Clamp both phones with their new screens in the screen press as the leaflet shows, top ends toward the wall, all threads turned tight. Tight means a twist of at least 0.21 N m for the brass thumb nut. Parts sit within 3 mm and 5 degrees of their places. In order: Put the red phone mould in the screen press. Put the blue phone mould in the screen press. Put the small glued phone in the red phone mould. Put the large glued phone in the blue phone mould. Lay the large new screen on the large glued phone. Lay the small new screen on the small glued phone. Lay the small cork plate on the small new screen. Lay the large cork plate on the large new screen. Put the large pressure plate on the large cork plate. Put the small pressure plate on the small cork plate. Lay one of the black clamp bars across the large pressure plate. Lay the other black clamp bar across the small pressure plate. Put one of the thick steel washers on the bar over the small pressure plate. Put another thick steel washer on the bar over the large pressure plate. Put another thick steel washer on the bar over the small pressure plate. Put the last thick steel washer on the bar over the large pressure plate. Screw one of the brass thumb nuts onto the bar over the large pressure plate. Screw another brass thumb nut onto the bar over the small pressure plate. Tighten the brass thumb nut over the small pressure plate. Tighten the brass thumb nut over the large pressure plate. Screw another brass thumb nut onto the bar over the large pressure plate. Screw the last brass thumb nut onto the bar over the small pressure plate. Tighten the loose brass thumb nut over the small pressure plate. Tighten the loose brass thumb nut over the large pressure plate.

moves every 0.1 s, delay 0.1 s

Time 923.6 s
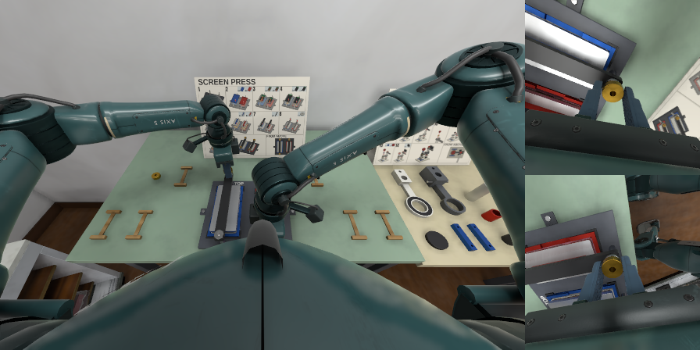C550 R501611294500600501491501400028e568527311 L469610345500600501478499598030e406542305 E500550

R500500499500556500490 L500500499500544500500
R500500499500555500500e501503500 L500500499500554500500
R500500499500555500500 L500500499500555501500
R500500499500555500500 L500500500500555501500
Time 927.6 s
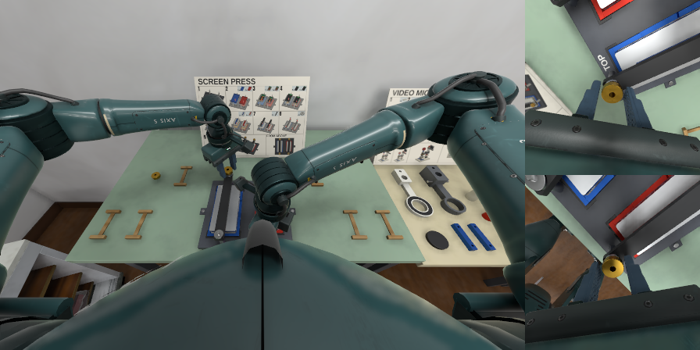C550 R501611294500600501536499593036e571536311 L469610345500600501443501418036e406540306 E500550

R500500500500488500500 L500500500500488500500
R500500500 L500500500
hold
R500500500500497500500 L500500500500497500500
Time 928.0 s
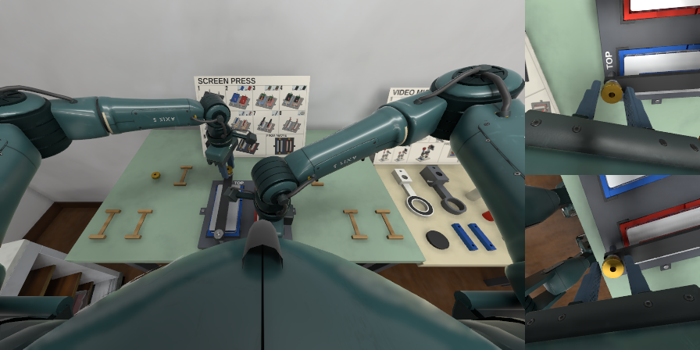C550 R501611294500600501507499600036e571534311 L469610345500600501470501405036e406540306 E500550

R500500500500478500500 L500500500500478500500
R500500500500457500500 L500500500500457500500
R500500500500447500500e497494500 L500500500500447500500
R500500500500445500500 L500500500500446500500
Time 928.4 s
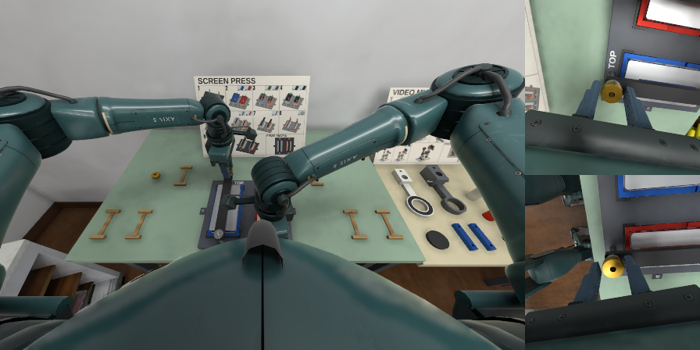C550 R501611294500600501475499597036e570534311 L469610345500600501502501400036e406540306 E500550

R500500500500445500500 L500500500500445500500
R500500500500445500500e498495500 L500500500500444500500
R500500500500445500500 L500500500500445500500
R500500500500445500500 L500500500500445500500
